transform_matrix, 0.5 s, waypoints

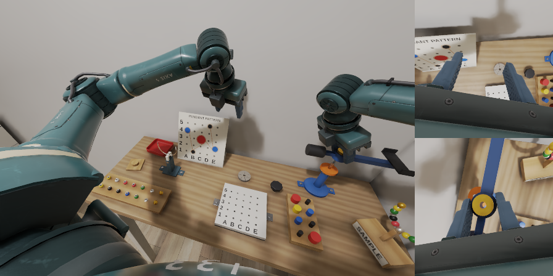R 576 -91 196, 32 -40 -86, -77 -63 0, 35. L 508 233 263, 49 1 -87, 0 -100 -1, 62. Base. Head 33 39. Camera 101 47 513, 65 42 -63, 55 -84 0
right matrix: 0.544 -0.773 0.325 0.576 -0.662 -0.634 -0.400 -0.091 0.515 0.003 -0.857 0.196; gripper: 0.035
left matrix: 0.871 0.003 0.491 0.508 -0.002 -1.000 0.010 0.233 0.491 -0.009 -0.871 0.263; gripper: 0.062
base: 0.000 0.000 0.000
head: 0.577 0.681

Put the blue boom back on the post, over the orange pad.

right matrix: 0.543 -0.772 0.331 0.603 -0.660 -0.636 -0.400 -0.094 0.519 -0.002 -0.855 0.177; gripper: 0.025
head: 0.575 0.681
